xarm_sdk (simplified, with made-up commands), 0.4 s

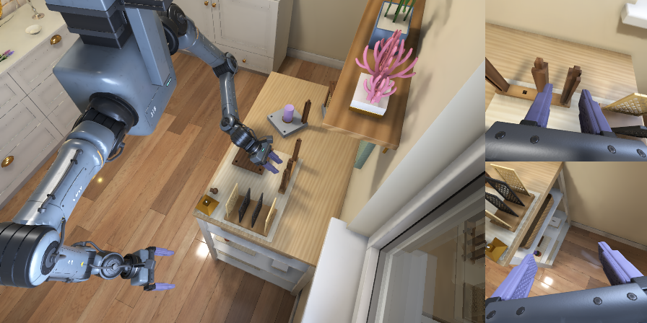R 212 -456 1062, 58 24 -77, 37 -93 -1, 94. L 486 59 982, 76 -10 -64, -14 -99 -1, 42. Base. Camera 507 -608 2045, -13 52 -84, 97 23 -2
right.set_servo_cartesian([212.0, -456.1, 1062.4, -179.4, -39.2, 21.4])
right.set_gripper_position(850)
left.set_servo_cartesian([485.7, 58.6, 981.9, -179.4, -50.2, -8.5])
left.set_gripper_position(377)
base.move(0.0, 0.0, 0.0)

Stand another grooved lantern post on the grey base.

right.set_servo_cartesian([211.8, -455.9, 1062.3, -179.3, -39.2, 21.4])
left.set_servo_cartesian([490.6, 48.7, 982.3, -179.4, -50.3, -9.9])
base.move(0.0, -0.1, 0.0)
